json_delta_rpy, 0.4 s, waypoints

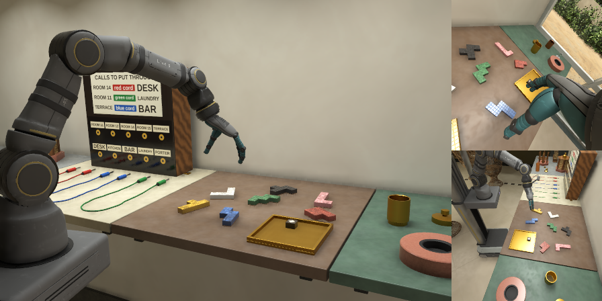R 489 -272 1050, 16 19 -97, 0 -98 -19, 81, tips 13 -10 103, 20 89 104, 6 90 105. Base. Camera -571 -601 1302, 93 28 -21, 29 -96 -3

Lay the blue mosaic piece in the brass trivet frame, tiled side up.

{"arm": {"position": {"x": 14.3, "y": -0.4, "z": -17.0}, "rotation": {"roll": -10.7, "pitch": 9.0, "yaw": -1.8}, "thumb": {"thumb_x": -0.1, "thumb_y": 0.0, "thumb_z": 0.0}, "index": {"index_x": -0.4, "index_y": 0.0, "index_z": 0.0}, "middle": {"middle_x": 0.1, "middle_y": 0.0, "middle_z": 0.0}}}
